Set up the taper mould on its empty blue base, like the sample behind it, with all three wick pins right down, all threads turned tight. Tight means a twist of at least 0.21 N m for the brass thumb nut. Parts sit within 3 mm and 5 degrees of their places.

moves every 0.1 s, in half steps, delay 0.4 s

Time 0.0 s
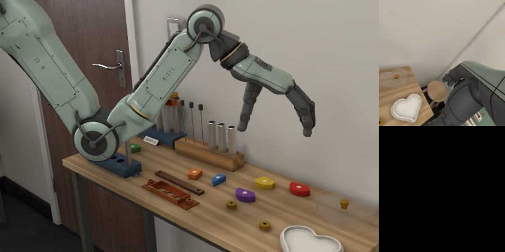C521 R544604517505600503597496478115t519487648i527625649m505626650r484626645e449608524

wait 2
Ri501500500m501500500r500488501
Ri502500500m502500500r500451492
Ri503500500m502500500r502430465
Rm502500500r503439437
Rr504471444
hold
Rr500500491
hold
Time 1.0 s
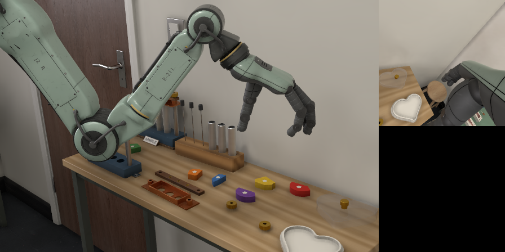C521 R544604517505600503597496478115t519487648i530625649m507626650r483564625e449608524

B496500500
Rr500500499 B486500500
B472500500
B461500500
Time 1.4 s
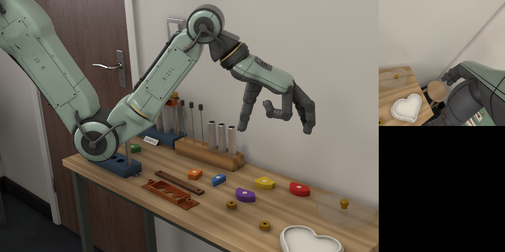C521 R544604517505600503597495478115t519487647i530625649m508626650r487549581e449608524

B454500500
B451500500
B452500500
B457500500
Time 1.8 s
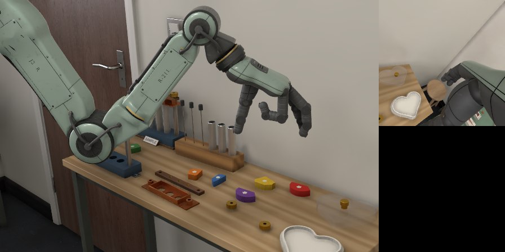C521 R538605513505600503598496478115t519487647i530625649m508626650r487549580e440608517

B467500500
B479500500
hold
hold
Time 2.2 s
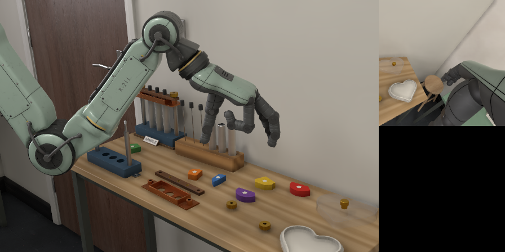C521 R520604499506600504597495478115t519487647i530625649m508626650r487549580e423608505

R507504507i500499500 B500500500
R503504520499498496500t500504501i500494501m500496500
R495504532500494489500t500507501i500491501m500493500
R497510559500490483500t500510501i500489500m500490500
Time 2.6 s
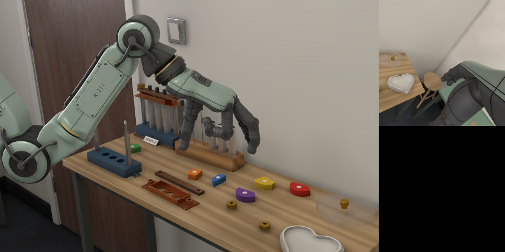C521 R513604494506600504597495478115t519487647i530625649m508626650r487549580e419608502

R503518586499486479500t500510500i500489500m500489500
R508524599496484476500t500510500i500489500m500489500
R506524600497484475500t500511500i500490500m500489500
R502522599499482473500t500511500i500489500m500489500
